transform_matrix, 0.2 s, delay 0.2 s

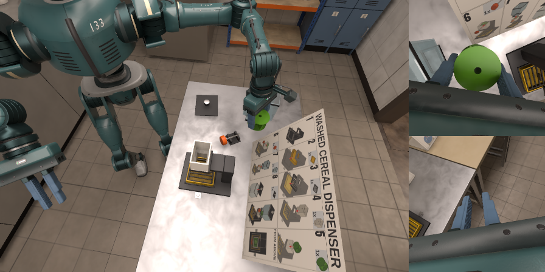R 530 -139 258, 74 7 -67, 9 -100 0, 20. L 451 461 168, 17 9 -98, 38 -92 -1, 65. Base. Camera 746 146 708, -48 19 -86, 36 93 0
right matrix: 0.666 0.090 0.740 0.530 0.060 -0.996 0.066 -0.139 0.743 0.001 -0.669 0.258; gripper: 0.020
left matrix: 0.908 0.381 0.173 0.451 0.372 -0.924 0.086 0.461 0.193 -0.014 -0.981 0.168; gripper: 0.065
base: 0.000 0.000 0.000

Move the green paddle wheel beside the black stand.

right matrix: 0.666 0.090 0.741 0.530 0.060 -0.996 0.066 -0.139 0.744 0.001 -0.669 0.258
left matrix: 0.746 0.651 0.142 0.426 0.634 -0.759 0.147 0.362 0.204 -0.019 -0.979 0.124; gripper: 0.055
